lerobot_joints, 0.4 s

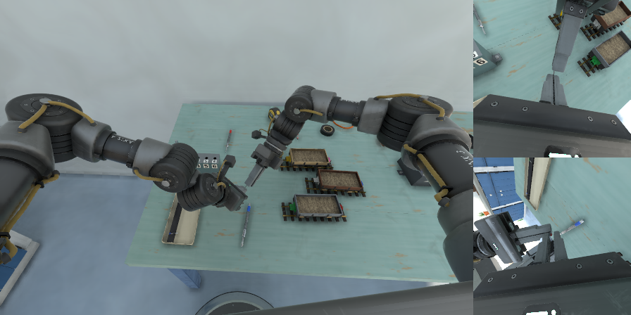R joints 78 27 -93 82 -65 37 -70, 472 -90 946, -46 58 -67, 41 -53 -74, 9. L joints 85 10 -114 117 -35 -46 -56, 455 -60 932, 41 -53 -74, -79 -62 0, 1. Torso joints 792. Base. Head -6 50. Camera 127 -8 1483, 64 -7 -76, -11 -99 0
{"right_j1.pos": 78.4, "right_j2.pos": 27.1, "right_j3.pos": -93.3, "right_j4.pos": 81.9, "right_j5.pos": -65.4, "right_j6.pos": 36.9, "right_j7.pos": -70.1, "right_grip.pos": 8, "left_j1.pos": 85.0, "left_j2.pos": 10.4, "left_j3.pos": -113.5, "left_j4.pos": 117.3, "left_j5.pos": -35.2, "left_j6.pos": -45.7, "left_j7.pos": -55.7, "left_grip.pos": 1, "t1.pos": 791.7, "forward.pos": 0.0, "left.pos": 0.0, "turn_left.pos": 0.0, "pan.pos": -6.3, "tilt.pos": 49.9}

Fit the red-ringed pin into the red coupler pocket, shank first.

{"right_j1.pos": 78.4, "right_j2.pos": 27.1, "right_j3.pos": -93.4, "right_j4.pos": 81.8, "right_j5.pos": -65.4, "right_j6.pos": 37.0, "right_j7.pos": -70.2, "right_grip.pos": 0, "left_j1.pos": 85.0, "left_j2.pos": 10.4, "left_j3.pos": -113.5, "left_j4.pos": 117.3, "left_j5.pos": -35.3, "left_j6.pos": -45.7, "left_j7.pos": -55.6, "left_grip.pos": 0, "t1.pos": 791.7, "forward.pos": 0.0, "left.pos": 0.0, "turn_left.pos": 0.0, "pan.pos": -6.2, "tilt.pos": 49.8}
